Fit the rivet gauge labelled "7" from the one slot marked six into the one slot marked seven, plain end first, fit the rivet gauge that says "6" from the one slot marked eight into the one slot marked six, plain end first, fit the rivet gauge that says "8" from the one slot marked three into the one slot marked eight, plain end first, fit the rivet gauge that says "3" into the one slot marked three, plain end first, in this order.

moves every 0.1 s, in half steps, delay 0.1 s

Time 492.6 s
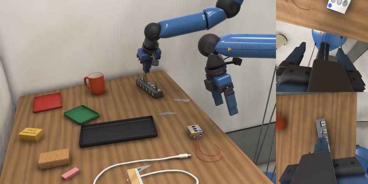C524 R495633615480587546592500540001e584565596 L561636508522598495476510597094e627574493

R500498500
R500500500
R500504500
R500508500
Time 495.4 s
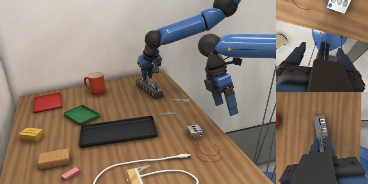C524 R495640615480587546592500540020e582564595 L561636508522598495476510597094e627574493

R506460487
R512458471
R523472446
R532484429
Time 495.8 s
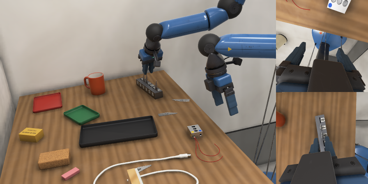C524 R497632610480587546592500540020e586566595 L561636508522598495476510597094e627574493

R534492422
R530498431
R521500453500500500500
R511500475
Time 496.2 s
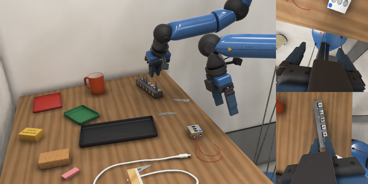C524 R504630594480587546592500540020e591568590 L561636508522598495476510597094e626574493

hold
R500500500
R500500500
hold
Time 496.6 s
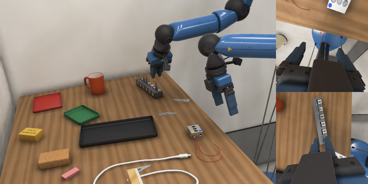C524 R505631592480587546592500540020e592568589 L561636508522598495476510597094e626574493

hold
hold
hold
hold
R502510499
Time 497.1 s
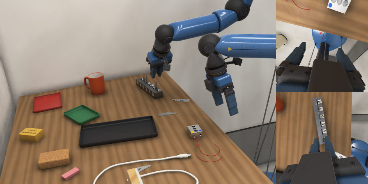C524 R505631592480587546592500540020e592568589 L561636508522598495476510597094e627574493

R502524499500500500496
R499534498
R499538498
R502532499
